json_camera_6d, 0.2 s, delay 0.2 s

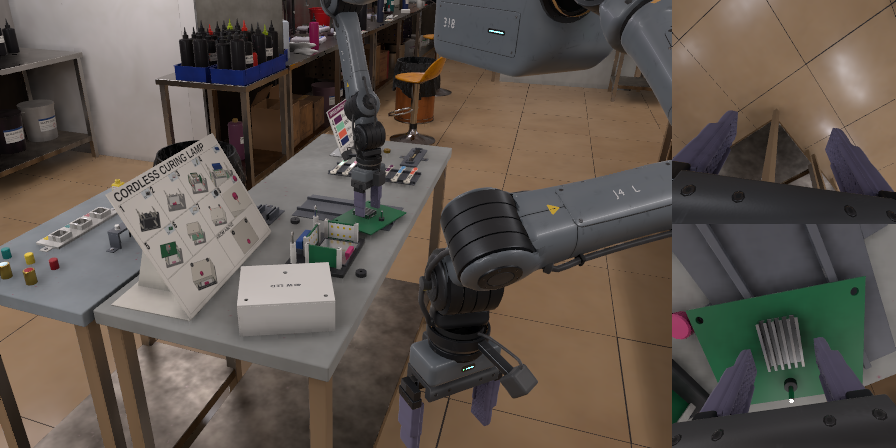R 89 -46 1576, 0 90 44, 62 -35 70, 62. L 136 246 695, 0 90 44, -91 18 -37, 94. Base. Camera 693, 0 -90 -44
{"right": {"position": [0.089, -0.046, 1.576], "rotation": [-0.782, -0.273, 0.561, 0.623, -0.349, 0.699], "gripper": 0.062}, "left": {"position": [0.136, 0.246, 0.695], "rotation": [0.414, 0.402, -0.817, -0.910, 0.181, -0.373], "gripper": 0.094}, "base": [0.000, 0.000, 0.000]}

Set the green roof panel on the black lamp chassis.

{"right": {"position": [0.089, -0.036, 1.580], "rotation": [-0.782, -0.274, 0.560, 0.624, -0.349, 0.699], "gripper": 0.022}, "left": {"position": [0.136, 0.246, 0.695], "rotation": [0.414, 0.403, -0.816, -0.910, 0.181, -0.373], "gripper": 0.094}, "base": [0.000, 0.000, 0.000]}
